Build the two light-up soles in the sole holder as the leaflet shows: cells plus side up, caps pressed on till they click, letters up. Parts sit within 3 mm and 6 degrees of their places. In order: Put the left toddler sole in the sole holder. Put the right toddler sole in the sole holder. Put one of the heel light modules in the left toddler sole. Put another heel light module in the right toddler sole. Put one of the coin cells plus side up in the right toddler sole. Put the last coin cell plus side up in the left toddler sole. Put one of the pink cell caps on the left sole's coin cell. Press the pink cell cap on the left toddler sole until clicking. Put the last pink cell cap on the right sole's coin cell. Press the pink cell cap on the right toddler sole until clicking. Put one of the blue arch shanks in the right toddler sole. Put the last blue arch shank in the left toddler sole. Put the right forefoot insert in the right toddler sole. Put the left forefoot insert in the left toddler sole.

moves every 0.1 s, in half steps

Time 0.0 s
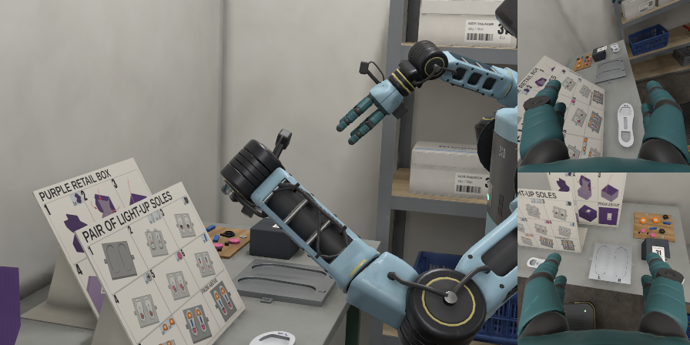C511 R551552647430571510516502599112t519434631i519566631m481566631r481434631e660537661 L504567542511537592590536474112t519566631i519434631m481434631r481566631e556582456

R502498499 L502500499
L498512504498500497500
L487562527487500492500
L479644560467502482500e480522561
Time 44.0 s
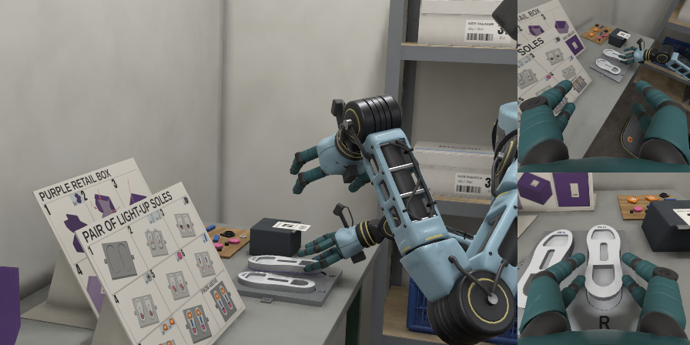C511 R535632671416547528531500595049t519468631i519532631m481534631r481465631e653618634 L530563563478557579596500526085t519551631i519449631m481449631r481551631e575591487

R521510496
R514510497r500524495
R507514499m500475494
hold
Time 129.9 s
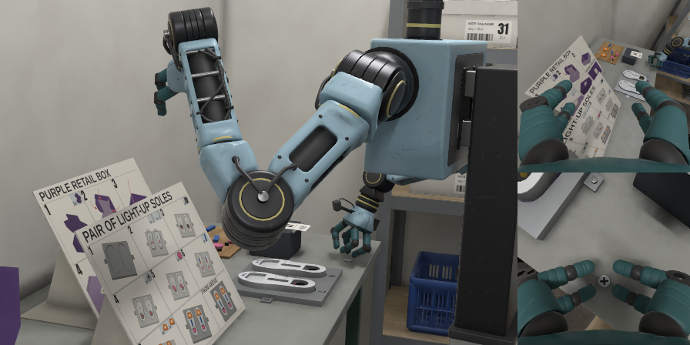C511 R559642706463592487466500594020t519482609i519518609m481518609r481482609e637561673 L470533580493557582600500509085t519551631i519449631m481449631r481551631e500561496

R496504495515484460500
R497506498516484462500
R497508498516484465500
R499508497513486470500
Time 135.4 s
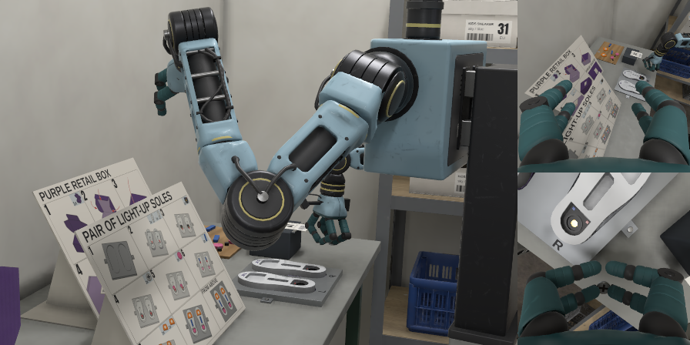C511 R544631686492600497454499589004t519490607i519510607m481512608r481487608e624563682 L470533580493557582600500509085t519551631i519449631m481449631r481551631e500561496

R457500435
R457502435
R456506436
R458512438
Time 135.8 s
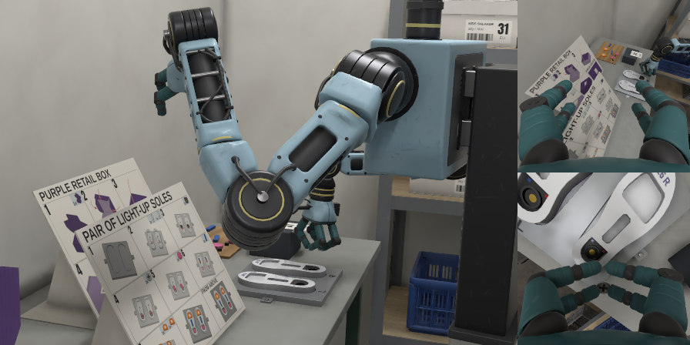C511 R537632675492600497454500589004t519490607i519510607m481512608r481487608e618570679 L470533579493557582600500509085t519551631i519449631m481449631r481551631e500561496

R462520445
R471530454
R480538469
R491540482
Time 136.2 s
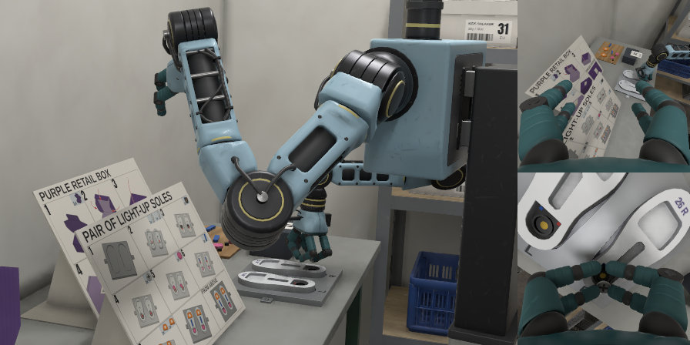C511 R532637668493600496454500589004t519490607i519510607m481512608r481487608e612575675 L470533579493557582600500509085t519551631i519449631m481449631r481551631e500561496

R496528492
hold
R503504499500502500500
hold
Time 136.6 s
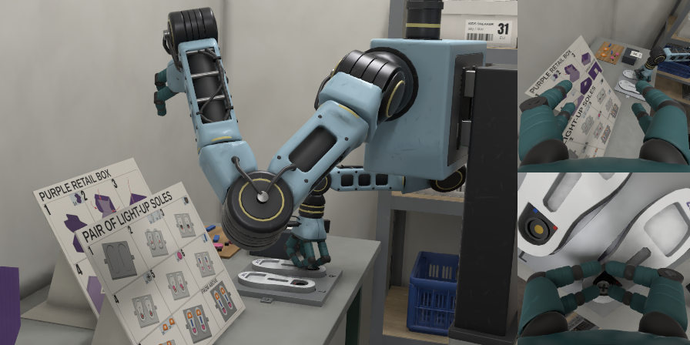C511 R531640667492600496455500589004t519490607i519510607m481512608r481487608e611576674 L470533579493557582600500509085t519551631i519449631m481449631r481551631e500561496

R503500499
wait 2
R503500502
hold
R505500503
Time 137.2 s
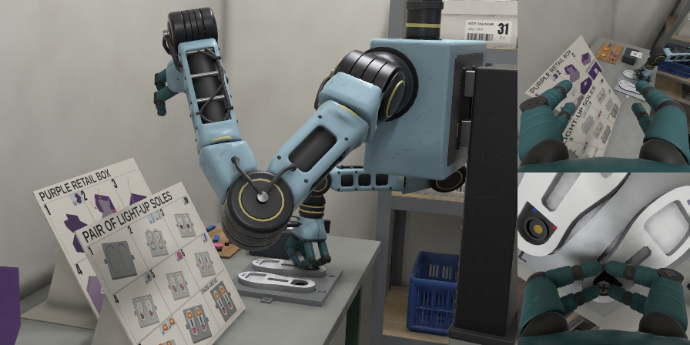C511 R531640668493600496455500589004t519490607i519510607m481512608r481487608e611576673 L470533579493557582600500509085t519551631i519449631m481449631r481551631e500561496

R503502502
R503504502
hold
hold
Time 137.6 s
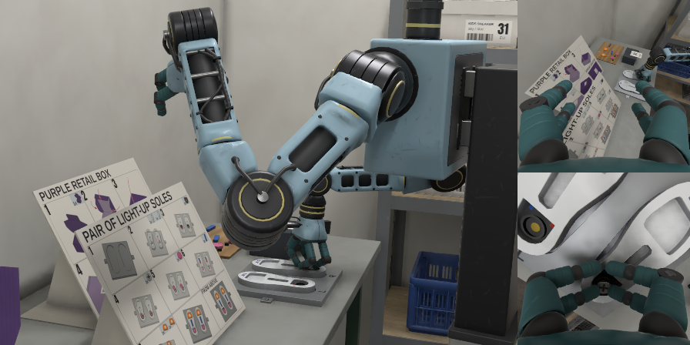C511 R532641668493600496455500589004t519490607i519510607m481512608r481487608e612576674 L470533579493557582600500509085t519551631i519449631m481449631r481551631e500561496

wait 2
Rt500499500i500501500m500499499r500502499
Rt500495501i500505501m500503500r500498500
Rt500492502i500509502m500506501r500495501
Rt500492501m500507501r500494501
Rt500495501m500505501
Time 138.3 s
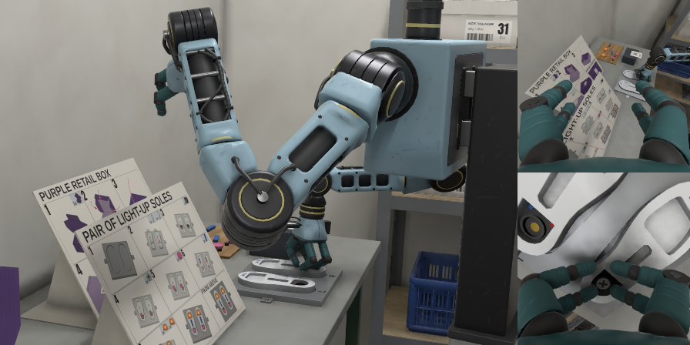C511 R532641668493600496455500589017t519483609i519516608m481517609r481484609e612576673 L470533579493557582600500509085t519551631i519449631m481449631r481551631e500561496

hold
hold
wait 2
R503488499
R503476499
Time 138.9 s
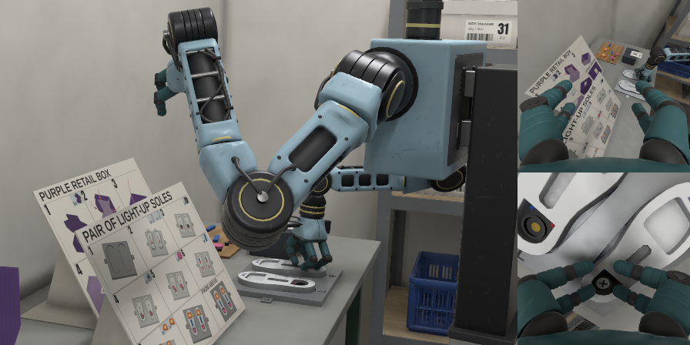C511 R532640668492600496455500589021t519481609i519519609m481519609r481481609e612576674 L470533579493557582600500509085t519551631i519449631m481449631r481551631e500561496

R503466499
R503466499e500490514
R500476500
R500486500
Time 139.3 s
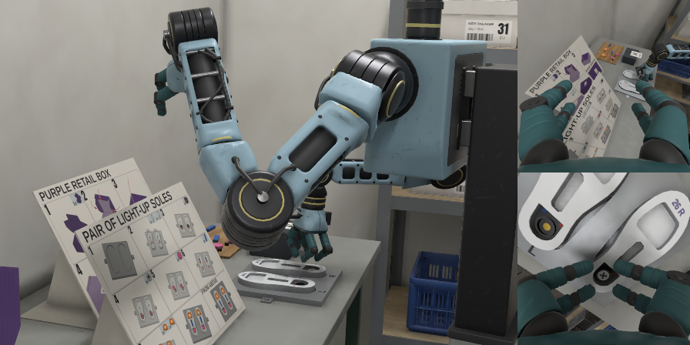C511 R532635668492600496455500589021t519481609i519519609m481519609r481481609e612575675 L470533579493557582600500509085t519551631i519449631m481449631r481551631e500561496

hold
R503498499
hold
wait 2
B500499501
